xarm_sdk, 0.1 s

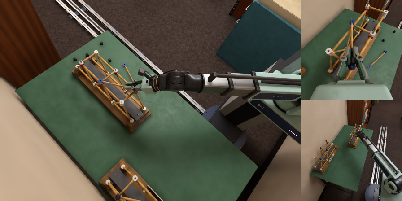R 612 -603 215, 45 -69 -57, -83 -55 1, 7. Base. Camera 899 -334 1012, -35 -17 -92, -68 72 12
arm.set_servo_cartesian([612.0, -602.9, 214.7, 179.4, -55.2, -56.1])
arm.set_gripper_position(58)
base.move(0.0, 0.0, 0.0)

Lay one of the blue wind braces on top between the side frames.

arm.set_servo_cartesian([612.1, -602.8, 214.6, 179.5, -55.1, -56.1])
arm.set_gripper_position(210)
base.move(0.0, -0.2, 0.0)
